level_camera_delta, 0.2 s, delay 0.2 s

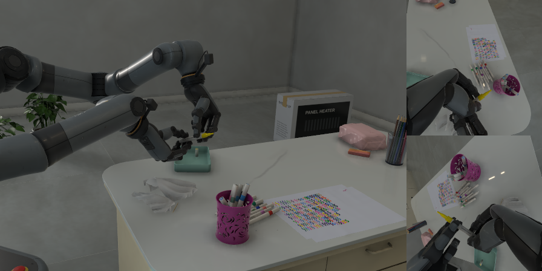R -37 378 1049, 66 7 75, 24 93 -30, 5, tips 17 35 124, 24 56 124, 6 57 125, -13 51 121. L 5 353 1026, -20 70 -68, -67 -61 -42, 6, tips 16 -34 124, 24 -56 124, 6 -56 125, -13 -41 61. Camera 557, 1 33 95, 100 -3 0

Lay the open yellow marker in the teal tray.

R500500500500500500499t500499500i500501500m500501500r500501500 L500500500500500500494t501487496i500506498m500507497r500500497
